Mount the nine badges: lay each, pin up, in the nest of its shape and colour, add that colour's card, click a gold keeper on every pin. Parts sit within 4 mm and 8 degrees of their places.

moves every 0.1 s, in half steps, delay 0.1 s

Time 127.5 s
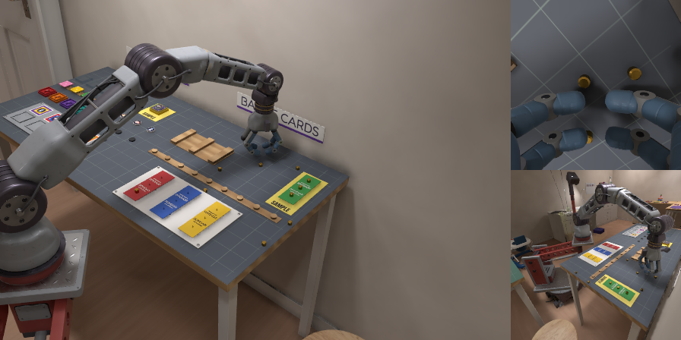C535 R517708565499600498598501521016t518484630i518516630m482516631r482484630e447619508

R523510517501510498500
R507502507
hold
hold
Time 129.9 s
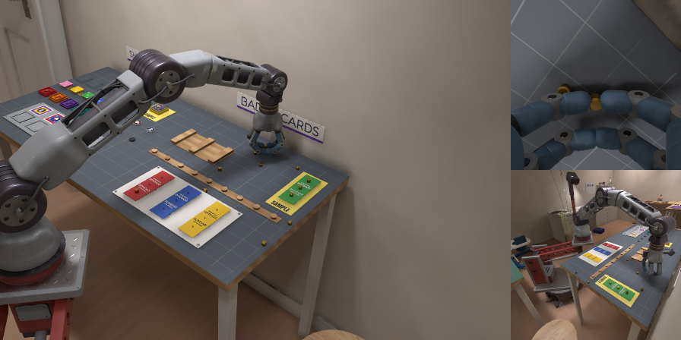C535 R517707563500600500600500503006t518489630i518511630m482505630r482494630e446616506

R421488420499526502500
R419494419499526502500
R421498420499528502500
R421498420499528502500
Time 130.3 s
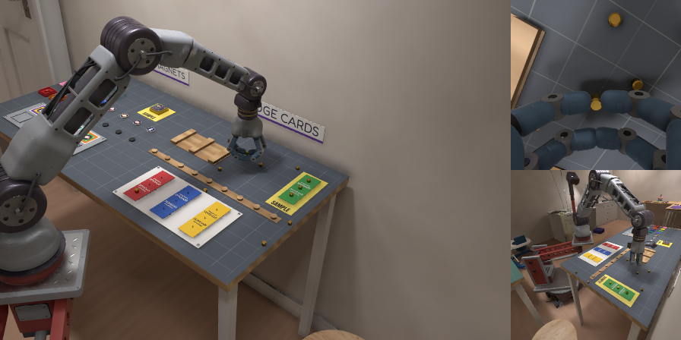C535 R501704547500600500599500484006t518489630i518512630m482505630r482494630e435595496

R421500420499528502500
R419500421499528502500
R419502421499528502500
R421500422500528500500
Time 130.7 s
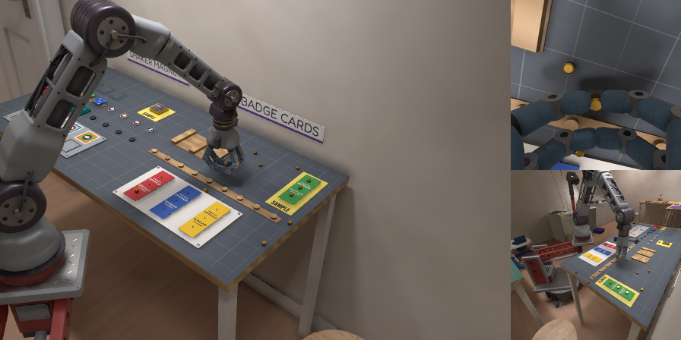C535 R484704530500600500593500464006t518489630i518512630m482505630r482494630e425582485

R421502422500526500500
R426504426499526502500
R434508433499524502500
R447510448497518501500
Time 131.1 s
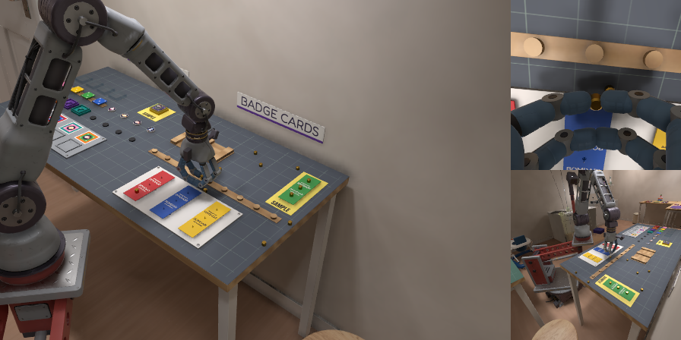C535 R468704513500600500584500446006t518489630i518512630m482505630r482494630e414573476

R461512464497512501500
R481508481
R494502494500502500500
R500500500
